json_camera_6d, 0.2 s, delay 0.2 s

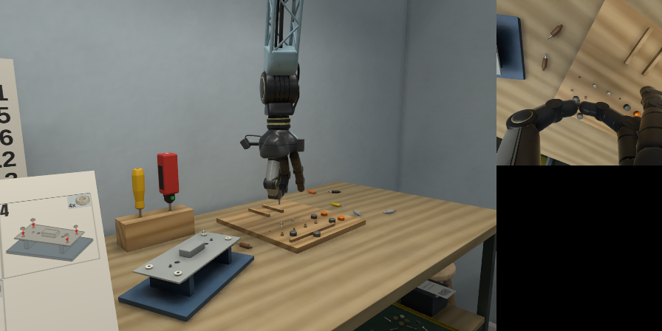R 80 81 933, 2 99 17, 38 -16 91, 1, tips 0 -15 158, 30 111 168, 0 10 160, -30 110 168. Camera 349, -2 -99 -17
{"arm": {"position": [0.080, 0.081, 0.933], "rotation": [-0.923, -0.047, 0.383, 0.385, -0.163, 0.908], "gripper": 0.001, "thumb": [0.000, -0.015, 0.158], "index": [0.030, 0.111, 0.168], "middle": [0.000, 0.010, 0.160], "ring": [-0.030, 0.110, 0.168]}}

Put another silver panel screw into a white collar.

{"arm": {"position": [0.008, 0.099, 0.841], "rotation": [-0.980, -0.010, 0.197, 0.196, -0.166, 0.967], "gripper": 0.000, "thumb": [0.000, -0.012, 0.157], "index": [0.030, 0.111, 0.168], "middle": [0.000, 0.006, 0.158], "ring": [-0.030, 0.110, 0.168]}}
